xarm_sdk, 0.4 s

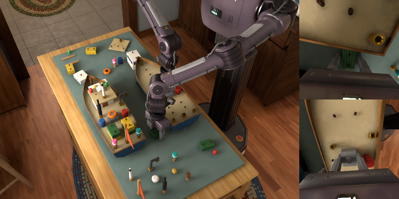R 448 -29 100, 0 0 -100, -97 26 0, 39. L 603 61 25, 0 0 -100, 9 100 0, 50. Base. Camera 1167 612 1135, -46 -48 -75, -72 70 -1
right.set_servo_cartesian([447.5, -29.4, 100.4, 179.8, -0.1, -105.1])
right.set_gripper_position(305)
left.set_servo_cartesian([603.1, 60.8, 25.4, -179.8, -0.1, 174.7])
left.set_gripper_position(383)
base.move(0.0, 0.0, 0.0)

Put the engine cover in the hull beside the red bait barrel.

right.set_servo_cartesian([447.2, -29.5, 97.0, 179.9, -0.1, -105.1])
right.set_gripper_position(382)
left.set_servo_cartesian([602.9, 60.6, 24.8, -179.8, 0.0, 174.7])
left.set_gripper_position(206)
base.move(0.1, -0.1, 0.0)
